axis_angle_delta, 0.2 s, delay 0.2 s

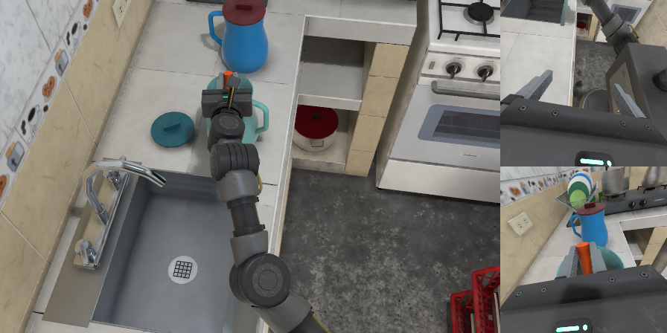R 502 -898 577, 17 -96 -22, -99 -17 1, 23. L 323 61 529, -7 -81 -58, -99 13 -7, 110. Camera 299 -89 1482, 10 -53 -84, -99 -16 -2

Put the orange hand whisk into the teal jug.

right position: -0.1 0.3 -1.6; rotation: 0.80 0.47 -0.37 0.5; gripper: 0.0
left position: 0.0 0.1 0.0; rotation: -0.89 -0.45 0.00 0.1
